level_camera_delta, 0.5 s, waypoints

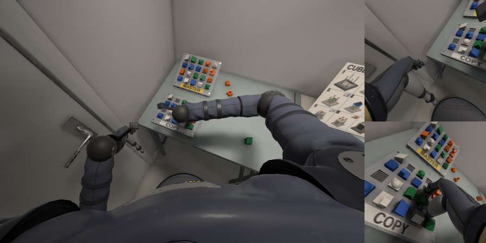R 21 623 373, 0 100 1, 37 -1 93, 23, tips 15 29 124, 23 67 125, 6 67 125, -10 43 56, -22 42 51. L -204 559 209, 33 94 1, 52 -17 -84, 96, tips 15 12 123, 21 -106 124, 4 -106 125, -13 -107 122, -28 -104 102. Base. Camera 652, 0 88 48, 100 0 0

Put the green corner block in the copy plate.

R500503501500500500509t500496500i500505500m500505500r500500500l501500500 L500500500 B500500500
